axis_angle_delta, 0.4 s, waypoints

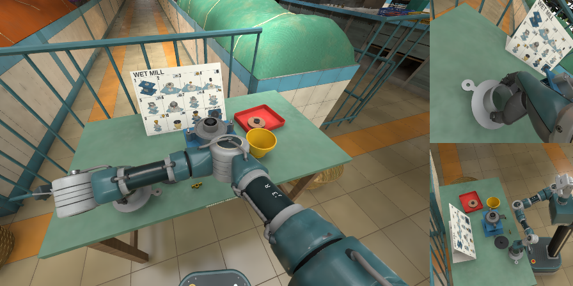R 387 268 78, -1 0 -100, 100 -1 -1, 64, tips 15 8 125, 24 87 125, 7 88 126, -10 42 57, -21 41 52. Base. Head -3 47. Camera 133 -4 568, 67 -4 -74, -6 -100 0

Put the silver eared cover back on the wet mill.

position: 3.4 -4.6 8.1; rotation: -0.01 -0.05 1.00 2.6; gripper: 4.9; thumb: 0.2 3.0 -0.4; index: -0.2 -1.6 -0.1; middle: 0.0 -1.6 -0.2; ring: 0.0 0.1 -0.1; little: 0.0 0.1 -0.1
base: 0.0 0.0 0.0
head: -0.1 0.0
